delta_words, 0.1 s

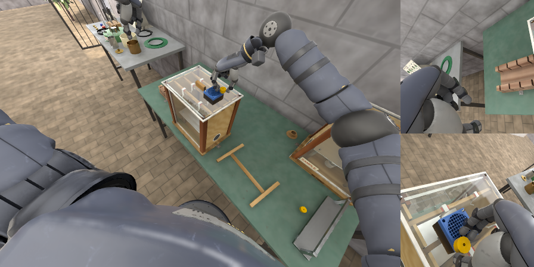R 88 334 432, 0 100 0, -94 0 35, 26, tips 16 26 124, 23 67 125, 6 67 125, -10 40 66, -21 39 59. L -233 193 552, -29 95 12, -36 0 -93, 16, tips 15 -25 124, 16 -68 126, 6 -43 74, -10 -40 66, -21 -39 59. Base. Head 21 56. Camera 1417, 0 83 55, 100 0 0

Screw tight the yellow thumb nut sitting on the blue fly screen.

R right 0 tipaway 0 close 2t500502500i500498500m500498500r500500500l500500500 L right 0t500500500i500500500m500500500r500500499l500500500 B500500500 E499500
